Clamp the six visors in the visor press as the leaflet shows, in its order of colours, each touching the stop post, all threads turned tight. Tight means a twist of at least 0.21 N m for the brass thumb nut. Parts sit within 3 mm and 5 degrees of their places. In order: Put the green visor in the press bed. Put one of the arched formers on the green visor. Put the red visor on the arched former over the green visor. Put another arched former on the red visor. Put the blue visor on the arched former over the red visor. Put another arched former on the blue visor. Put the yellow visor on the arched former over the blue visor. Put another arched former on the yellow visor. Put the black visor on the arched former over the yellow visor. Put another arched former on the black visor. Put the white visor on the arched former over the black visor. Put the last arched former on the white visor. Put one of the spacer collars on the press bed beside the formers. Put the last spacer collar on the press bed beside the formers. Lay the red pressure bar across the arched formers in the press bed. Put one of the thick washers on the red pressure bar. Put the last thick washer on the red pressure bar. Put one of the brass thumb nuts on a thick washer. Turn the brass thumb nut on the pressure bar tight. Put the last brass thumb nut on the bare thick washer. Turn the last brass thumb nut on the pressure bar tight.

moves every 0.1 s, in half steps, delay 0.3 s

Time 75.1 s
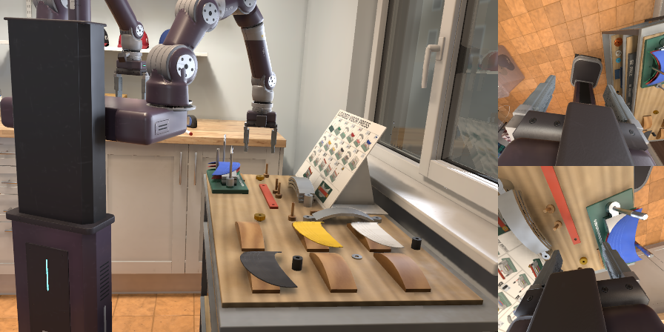C514 R515579623500600500400500501078e488461596 L398544657500600501595500470094e374441610

R597516487501490497500
R581512488501492497500
R561506490501494497500
R532502493501496497500
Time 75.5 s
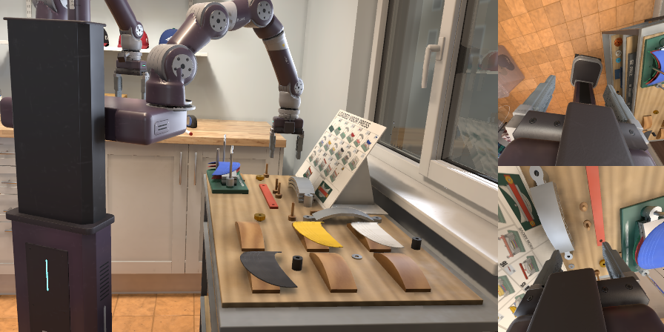C514 R537582620499600500400499492078e500470593 L398544656500600501595500470094e374441610

R509500496
hold
R497498499500500500500
hold
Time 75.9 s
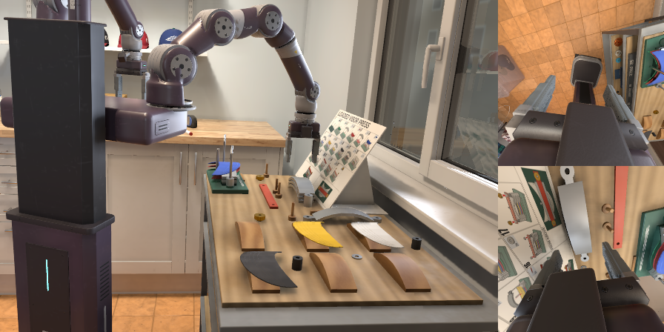C514 R548584618500600500401500488078e507476591 L398544656500600501595500470094e374441610

R499498498
hold
hold
hold
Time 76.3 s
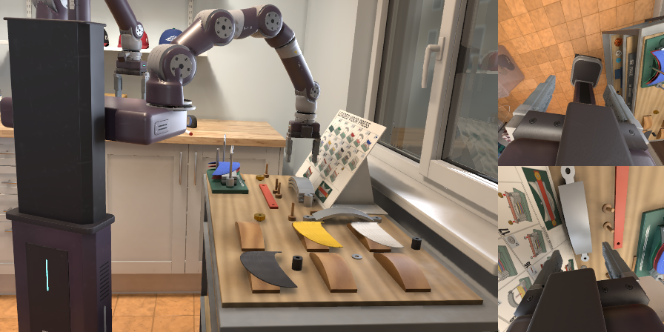C514 R548584618500600500401500488078e507477591 L398544656500600501595500470094e374441610

hold
hold
R497496499
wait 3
R496522498500500500488
R497546495
R498554494
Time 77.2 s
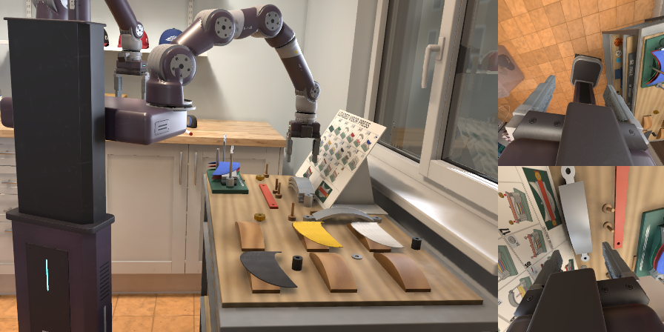C514 R548584618500600500401500488078e507476591 L398544656500600501595500470094e374441610

R498548494
R497538495
R496528498
R497514499
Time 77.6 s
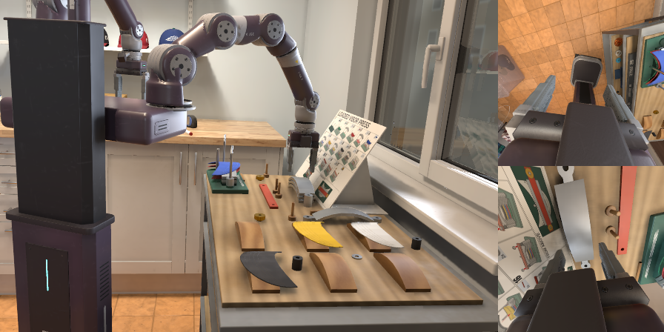C514 R548592618499600500401499488066e509482592 L398544656500600501595500470094e374441610

hold
hold
R496496498502500499460
R496496498502500499460
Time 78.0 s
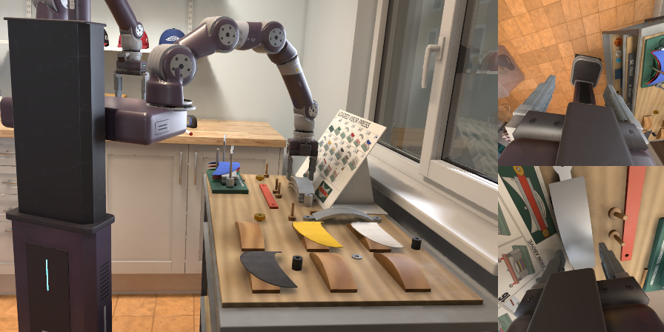C514 R548599617500600500401500488066e511487593 L398544656500600501595500470094e374441610

R499498498500500500460
R499498498500500500490
R499498498499500498490
R497498499499500498490
hold
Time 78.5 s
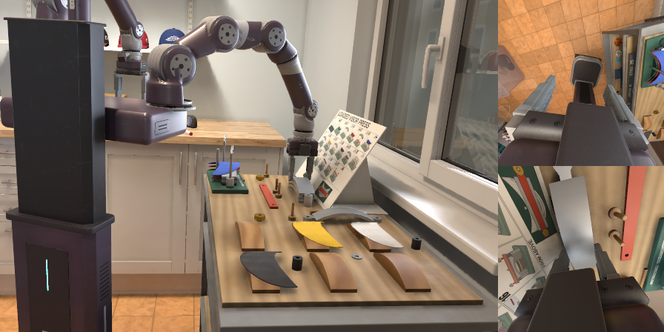C514 R548599617500600500401500488050e511487593 L398544656500600501595500470094e374441610

hold
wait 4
R499478498
R493458500
R472440509
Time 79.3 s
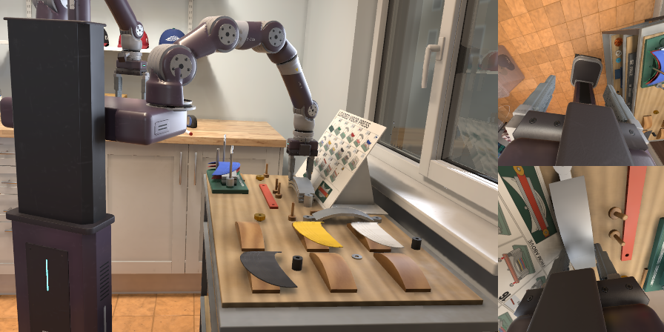C514 R548599617500600500401500488050e510487593 L398544656500600501595500470094e374441610

R446436517
R426442526
R412452531500498500500
R409454533
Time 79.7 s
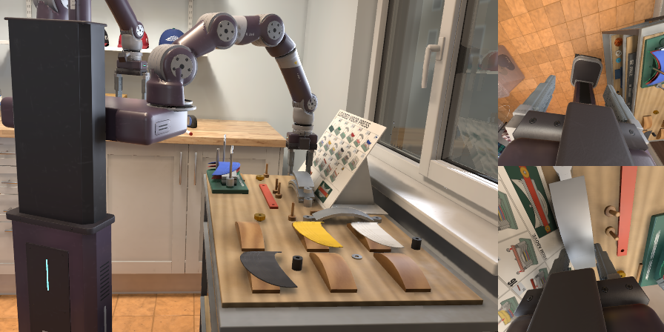C514 R546592618501600500401501488050e508481593 L398544656500600501596500470094e374441610

R409452533499498503500
R411450532499496503500
R412448534
R412448534
